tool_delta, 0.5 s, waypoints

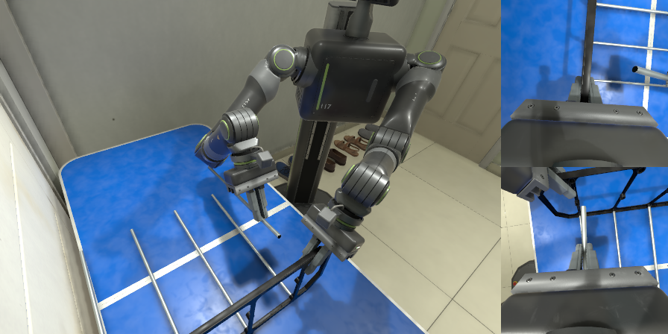R 51 486 403, 27 86 -42, -84 0 -54, 7. L 149 517 297, -39 88 -27, -57 0 82, 12. Camera 666, 4 65 76, 100 -6 0

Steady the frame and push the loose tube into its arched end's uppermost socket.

R527491511502499497493 L500500500500500500488
